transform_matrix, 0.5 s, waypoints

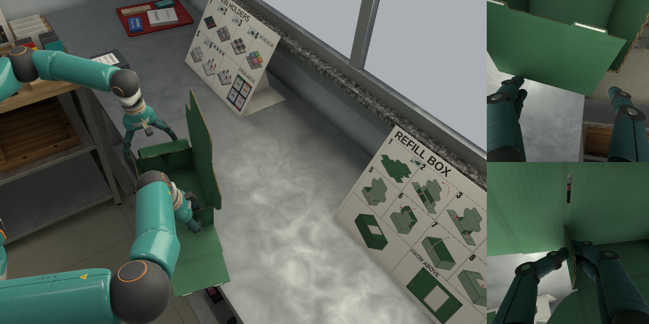R 584 -111 50, 41 10 -90, 14 97 18, 0, tips 0 -5 143, 12 8 147, -12 8 147. L 586 177 84, 12 2 -99, -99 5 -12, 126, tips 0 73 146, 12 -74 146, -12 -73 147. Base. Camera 333 -738 948, 37 59 -72, 84 -54 0
right matrix: -0.899 0.141 0.414 0.584 0.201 0.974 0.103 -0.111 -0.389 0.175 -0.904 0.050; gripper: 0.000; thumb: 0.000 -0.005 0.143; index: 0.012 0.008 0.147; middle: -0.012 0.008 0.147
left matrix: -0.051 -0.991 0.122 0.586 -0.998 0.054 0.016 0.177 -0.022 -0.121 -0.992 0.084; gripper: 0.126; thumb: 0.000 0.073 0.146; index: 0.012 -0.074 0.146; middle: -0.012 -0.073 0.147
base: 0.000 0.000 0.000

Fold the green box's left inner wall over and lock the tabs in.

right matrix: -0.904 0.146 0.403 0.583 0.201 0.975 0.099 -0.112 -0.378 0.170 -0.910 0.045; thumb: 0.000 0.012 0.133; index: 0.012 -0.010 0.138; middle: -0.012 -0.012 0.137
left matrix: -0.021 -0.991 0.133 0.578 -0.996 0.032 0.081 0.134 -0.085 -0.131 -0.988 0.095; gripper: 0.102; thumb: 0.000 0.054 0.150; index: 0.012 -0.058 0.150; middle: -0.012 -0.058 0.150
